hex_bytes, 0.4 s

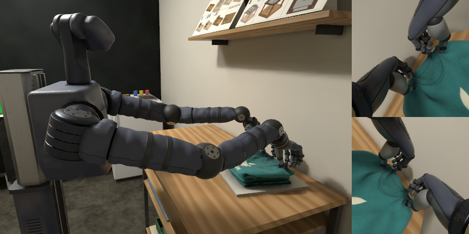R 431 415 813, 18 98 5, 78 -17 61, 18, tips 15 30 124, 21 63 125, 4 62 125, -13 59 122, -28 65 110. L 417 419 923, 19 98 4, -96 18 21, 18, tips 15 -29 124, 21 -63 125, 4 -62 125, -13 -60 122, -28 -63 109. Base. Camera 1300, 0 26 97, 100 1 0

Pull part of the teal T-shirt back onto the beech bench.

800800800800800800F4C8018478018007B78018007B28018007A28017FE7A5801800800800800800800F328027CB80180084880280084E80180085E7F480B850800800800800
